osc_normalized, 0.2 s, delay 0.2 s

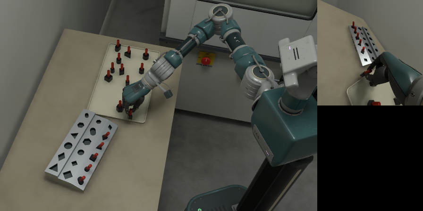R 449 -360 892, 13 1 -99, 99 10 13, 0, tips 14 35 124, 16 58 126, 6 44 68, -10 41 60, -21 40 54. Base. Camera 803 566 2213, -28 -55 -79, -94 34 10

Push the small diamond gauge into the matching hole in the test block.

[0.046, 0.027, 0.007, -0.013, -0.069, -0.217, 1.00, 0.006, -0.002, 0.003, 0.000, 0.000, 0.000, 0.000, 0.000, 0.000, 0.000, 0.000, 0.000, 0.000, 0.000, 0.000, 0.000, 0.000, 0.000]
